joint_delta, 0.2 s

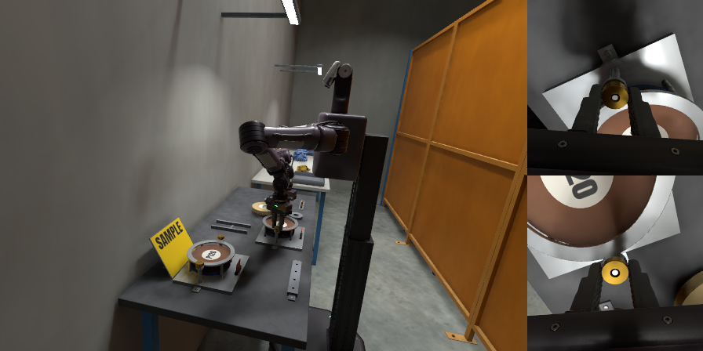R joints 80 26 -114 126 -71 -24 114, 263 -79 98, 0 0 -100, 96 -28 0, 27. L joints 92 30 -128 130 -59 -22 -116, 263 122 98, 0 0 -100, 87 -50 0, 27. Torso joints 874. Base. Camera 134 1224 624, 18 -95 -25, -98 -20 7

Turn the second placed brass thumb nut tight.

R509500502507496509767473 L525486486507513516254473 T494 B500500500
